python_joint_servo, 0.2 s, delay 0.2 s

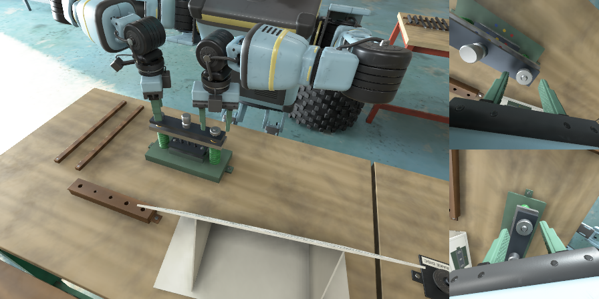R joints 132 48 -96 127 101 -88 139, 393 -183 168, 0 0 -100, -87 -49 0, 55. L joints 129 14 -93 108 102 -86 -68, 394 -6 168, 0 0 -100, -32 95 0, 55. Torso joints 407. Base. Camera 895 190 617, -67 -22 -71, -35 94 4
right.servo_j([2.302, 0.832, -1.678, 2.214, 1.765, -1.536, 2.423])
right.gripper.move(0.055)
left.servo_j([2.257, 0.241, -1.621, 1.892, 1.776, -1.506, -1.179])
left.gripper.move(0.055)
torso.move(0.407)
base.move(0.000, 0.000, 0.000)

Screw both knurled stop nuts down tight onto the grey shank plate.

right.servo_j([2.375, 1.031, -1.611, 2.303, 1.866, -1.640, 2.329])
left.servo_j([2.327, 0.408, -1.560, 2.080, 1.867, -1.550, -1.136])
